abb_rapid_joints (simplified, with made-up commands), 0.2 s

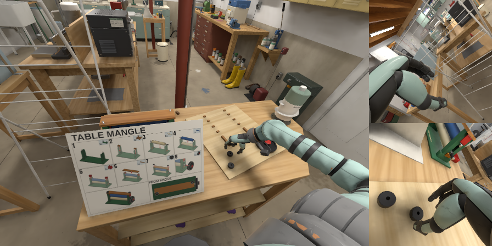R joints -22 66 17 105 109 -61 -26, 342 -478 56, 0 0 -100, 83 55 0, 31, tips 13 9 105, 13 69 105, 5 36 62. L joints 115 115 -101 124 -126 46 -143, 496 397 362, 39 0 -92, -92 0 -39, 46, tips 12 -10 105, 17 -69 106, 3 -69 105. Torso joints 231. Base. Head -31 37. Camera 139 -46 599, 59 -42 -69, -52 -85 7
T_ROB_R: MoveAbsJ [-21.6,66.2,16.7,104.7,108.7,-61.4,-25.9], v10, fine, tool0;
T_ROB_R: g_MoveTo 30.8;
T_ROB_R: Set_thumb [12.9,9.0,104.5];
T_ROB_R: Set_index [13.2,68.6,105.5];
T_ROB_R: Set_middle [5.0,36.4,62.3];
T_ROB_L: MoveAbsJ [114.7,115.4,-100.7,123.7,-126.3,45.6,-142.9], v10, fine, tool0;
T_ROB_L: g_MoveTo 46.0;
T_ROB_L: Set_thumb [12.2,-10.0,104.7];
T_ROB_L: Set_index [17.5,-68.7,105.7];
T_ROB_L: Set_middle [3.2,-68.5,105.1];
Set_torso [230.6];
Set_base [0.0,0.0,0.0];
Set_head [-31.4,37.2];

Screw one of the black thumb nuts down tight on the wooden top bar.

T_ROB_R: MoveAbsJ [-21.0,65.4,15.6,104.1,107.9,-61.0,-26.6], v40, fine, tool0;
T_ROB_R: g_MoveTo 23.0;
T_ROB_R: Set_thumb [12.9,16.0,103.5];
T_ROB_R: Set_index [13.2,60.6,104.5];
T_ROB_R: Set_middle [5.0,36.4,61.3];
T_ROB_L: g_MoveTo 46.1;
T_ROB_L: Set_thumb [12.3,-9.9,104.7];
T_ROB_L: Set_index [17.4,-69.3,105.6];
Set_head [-31.3,37.2];
